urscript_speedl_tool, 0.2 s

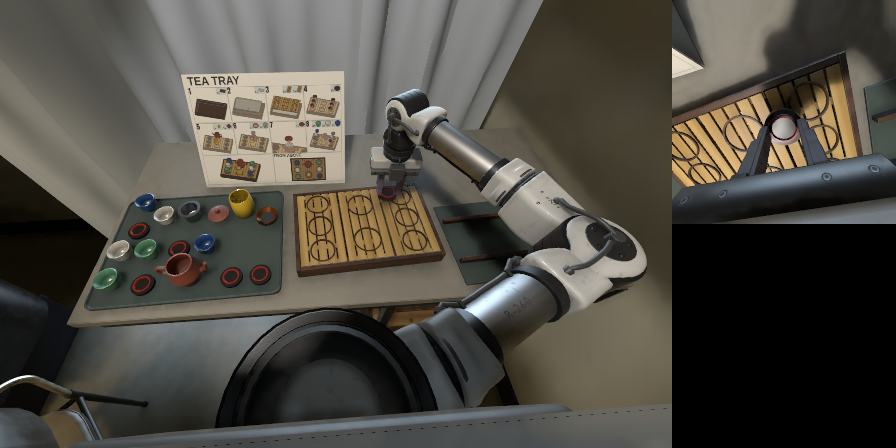R 137 521 479, 0 100 0, 100 0 -1, 36. Base. Camera 607, 0 82 58, 100 0 0

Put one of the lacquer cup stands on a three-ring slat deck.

speedl(in_tool([0.057, 0.128, 0.028, 0.00, 0.03, 0.12]), a=5)
rq_move(181)
set_base([0.000, 0.000, 0.00])
